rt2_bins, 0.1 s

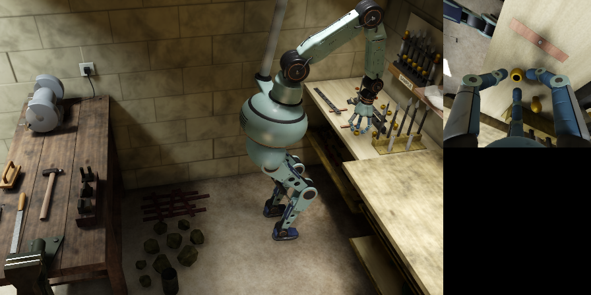R 320 -76 736, -12 -7 -99, 99 -1 -12, 37, tips 0 -27 147, 23 13 147, -23 14 147. Base. Camera -709 -1612 1963, 16 77 -62, 98 -20 0

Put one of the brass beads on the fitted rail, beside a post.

0 128 127 125 128 128 128 187 128 128 128 128 128 128 128 128 128 128 128 128
